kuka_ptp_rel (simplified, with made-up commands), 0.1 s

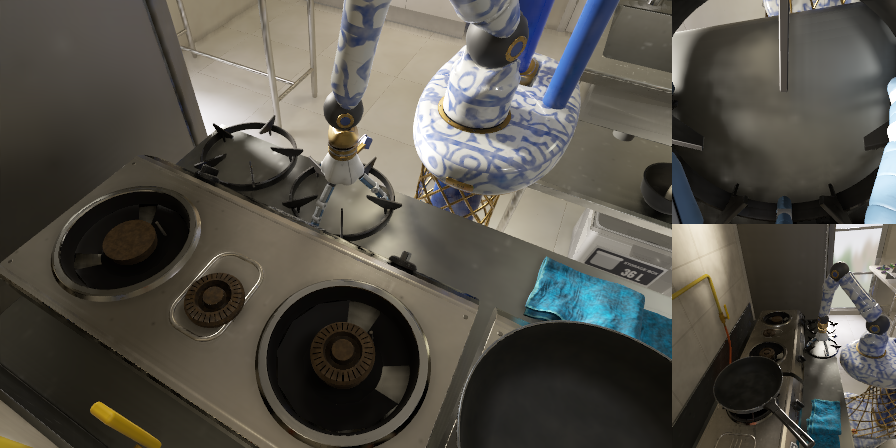R joints 32 38 -6 133 20 10 -108, 319 -194 7, 0 0 -100, 61 79 0, 142, tips 0 -104 131, 89 52 135, -88 51 135. Torso joints 578. Base. Camera 887 106 717, -55 -31 -78, -48 87 0

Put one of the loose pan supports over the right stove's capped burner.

PTP_REL {A1 0.11, A2 -0.22, A3 0.01, A4 0.24, A5 -0.06, A6 -0.03, A7 -0.06}
SET_thumb({thumb_x 0.0, thumb_y -1.6, thumb_z -1.6})
SET_index({index_x 1.0, index_y 0.5, index_z -1.2})
SET_middle({middle_x -1.3, middle_y 0.3, middle_z -1.4})
